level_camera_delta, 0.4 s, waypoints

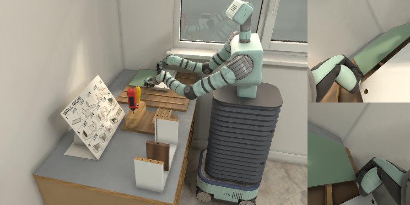R 20 882 1931, -23 96 14, -46 -24 86, 0, tips 18 37 67, 13 47 107, 5 37 63. L -58 883 1643, -17 93 32, 90 28 -32, 0, tips 18 -37 67, 14 -41 105, 5 -37 63. Base. Camera 912, -1 52 85, 100 2 0

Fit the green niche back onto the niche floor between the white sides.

R500500508500500500500t500500500i502487496m500500500 L496499496500500500500t500500500i500501500m500501501 B500500500
